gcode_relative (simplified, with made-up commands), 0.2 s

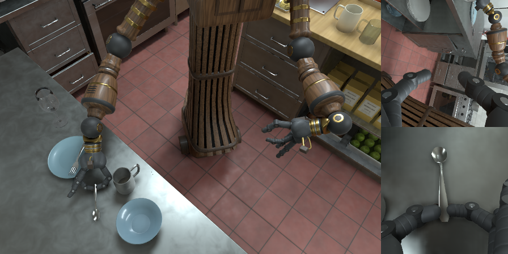R 616 -654 18, 73 -15 -66, -3 -98 19, 6, tips 0 -13 128, 23 84 143, 0 10 130, -23 77 145. L 601 3 153, -29 -84 -47, -26 -40 88, 36, tips 0 28 145, 23 -103 129, 0 -26 146, -23 -102 129. Camera 1100 -410 1041, -55 13 -82, 22 98 1

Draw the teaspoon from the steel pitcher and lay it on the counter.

T1 G91 G1 X1.2 Y0.7 Z-1.6 A0.0 B0.0 C0.1 S0.0
T1 M100 (thumb) 0.0 -5.1 2.0
T1 M100 (index) 0.0 -4.5 2.6
T1 M100 (middle) 0.0 8.4 4.3
T2 G91 G1 X0.9 Y1.5 Z-0.1 A0.0 B0.0 C0.1 S35.9
